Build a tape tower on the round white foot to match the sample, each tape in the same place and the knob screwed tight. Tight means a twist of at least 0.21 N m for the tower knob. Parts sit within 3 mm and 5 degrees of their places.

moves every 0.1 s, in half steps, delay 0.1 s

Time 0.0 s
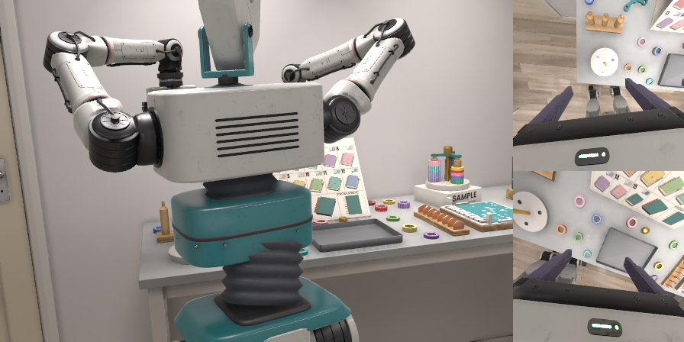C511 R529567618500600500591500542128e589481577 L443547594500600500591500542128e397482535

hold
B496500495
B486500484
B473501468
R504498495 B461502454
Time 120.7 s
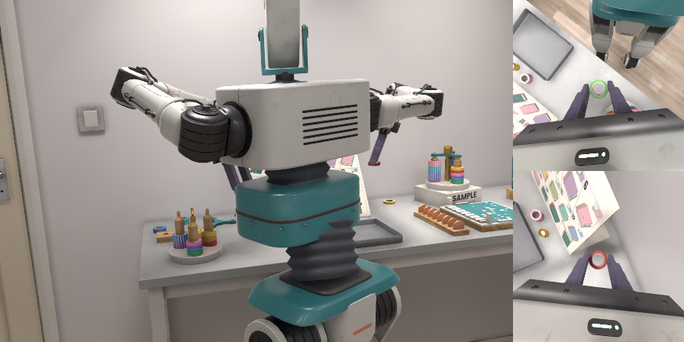C511 R603581700468594511530499596044e630527616 L487583595528594481441501419045e424501549

R444488403496464502500 L421452444500536500500e459478447
R433490407496464502500 L418454444500536500500
R425492413498464501500 L420458443498536501500
R419492419498464501500 L421460440498536501500
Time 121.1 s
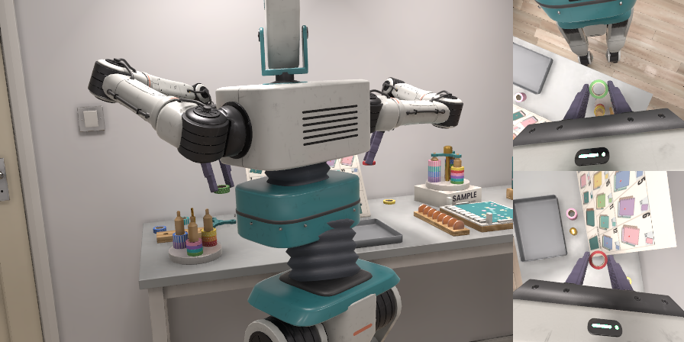C511 R590578679466594502504499600044e635531607 L469572583522594474421501438045e415496536

R415492420496462502500 L423464436498536501500
R412492424496462502500 L426466433498536501500
R410492428496464502500e491502516 L427470430496536502500
R409490430498464501500 L426476428498536501500
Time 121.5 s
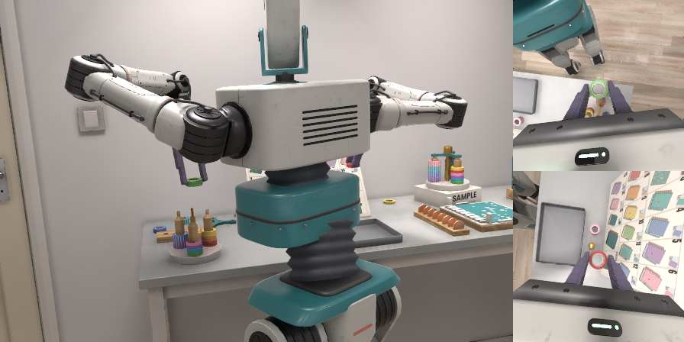C511 R572576662467594493476499597044e635531607 L453564569514594469407501462045e407495522

R410490432498464501500 L423482427498536501500
R410490432498464501500 L421490427498536501500e476508424
R409490435498464501500 L427504434498534501500e481510431
R408490438496464502500 L438522447498526501500e484516440
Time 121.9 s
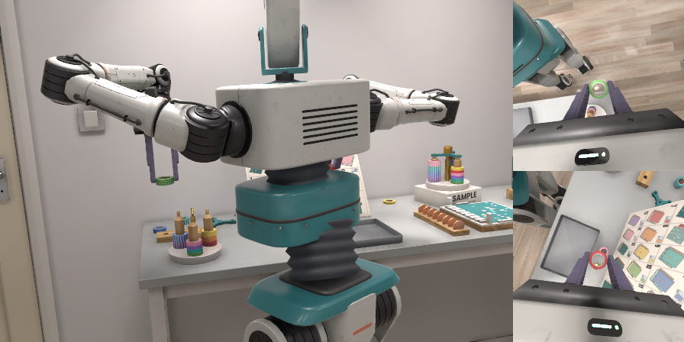C511 R553574648471594484451500587044e630528616 L436560553505594467401501489045e402497505

R409490439499466503500 L456528464498516501500e491512462
R409490439499466503500 L478522484498508501500e500496482
R408490442498466501500 L494512497
R409490444498464501500 L501504502
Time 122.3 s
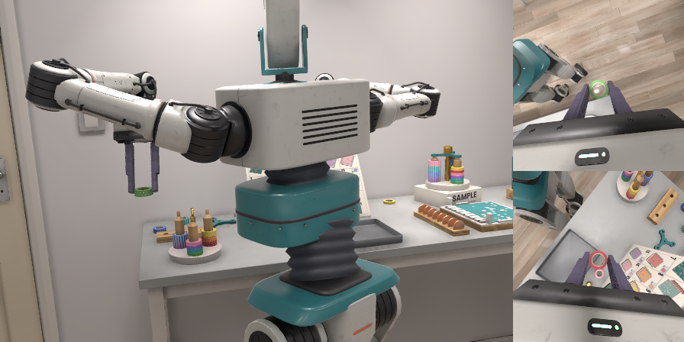C511 R533572634476594476429500571044e617521629 L429565546500594465400500500045e401498500

R408488445499464503500
R408488445499466503500
R408488445498466501500e396464548
R407488447499466503500
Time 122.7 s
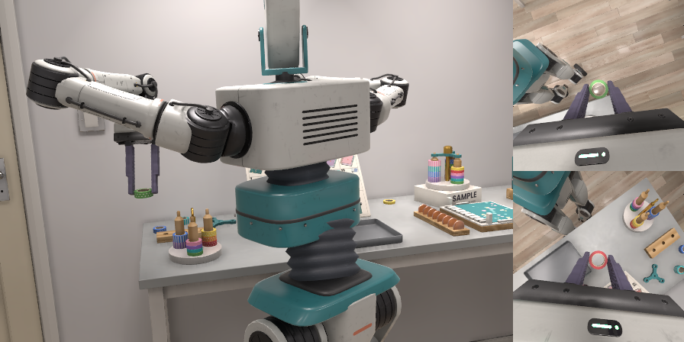C511 R513569622484594470413501549044e595514642 L429565546500594466400500500045e401498500

R407488447501466502500
R408490449501466502500
R408490449499464503500
R406490450499466503500
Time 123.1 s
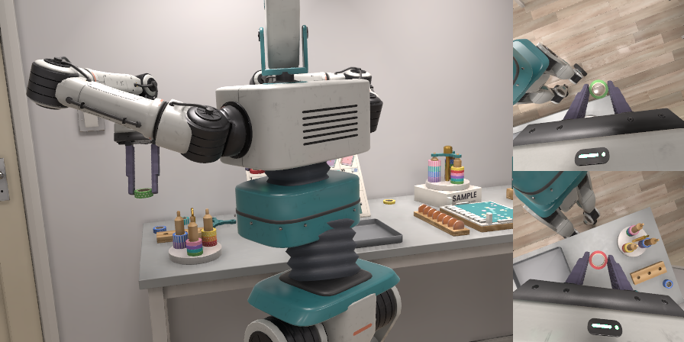C511 R493567610492594467403501524044e568509646 L429565546500594466400500500045e401498500

R407492452501466502500
R405494453501466502500
R406504455499466503500
R406514455499466503500
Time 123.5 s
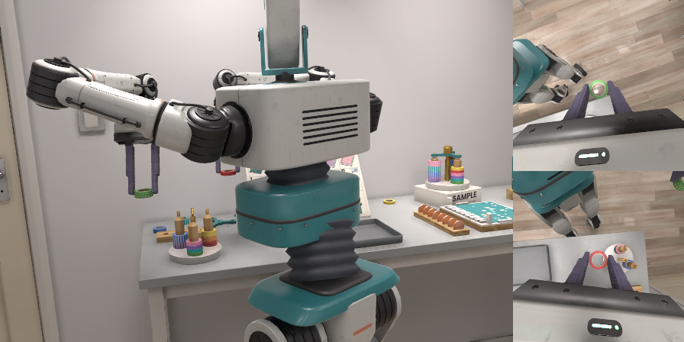C511 R475565600501594466400501500044e546507643 L429565546500594466400500500045e401498500

R411534461501472502500
R422558469501486502500
R443576478
R468582490
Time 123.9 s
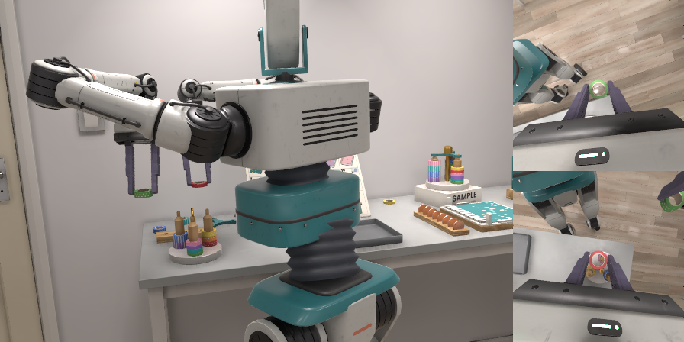C511 R454575590508594466402501480044e520514632 L429565546500594466400500500045e401498500

R486568499501500502500
R495542503
R496520502
R501508502
